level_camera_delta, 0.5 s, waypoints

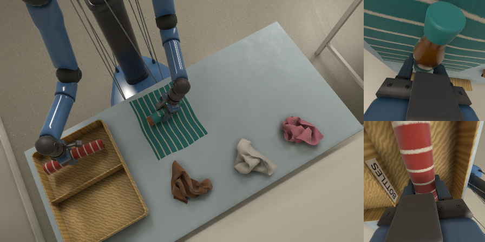R -551 1221 239, 0 100 0, -49 0 87, 52. L -153 1284 459, -46 85 -26, 48 -1 -88, 51. Base. Camera 1318, -4 95 31, 100 4 0

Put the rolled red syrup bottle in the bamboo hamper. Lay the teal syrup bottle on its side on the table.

R494542511500500500490 L501505501500500500491 B500500500
